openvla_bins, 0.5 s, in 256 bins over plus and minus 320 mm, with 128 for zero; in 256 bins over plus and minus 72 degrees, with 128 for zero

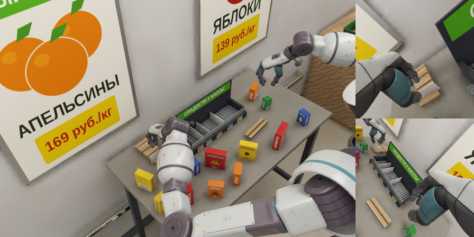R 442 -179 1672, 5 71 70, -94 -21 28, 24, tips 21 36 153, 34 80 155, 9 80 154. L -95 131 1640, -11 74 67, 71 53 -47, 25, tips 22 -35 153, 34 -80 155, 9 -81 154. Base. Camera 1338, -5 -71 -70

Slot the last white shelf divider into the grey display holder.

128 128 128 128 128 128 53 128 128 128 128 128 128 128 128 128 128 136 136 128 128 128 29 128 126 128 128 131 128 128 130 128 128 128 128
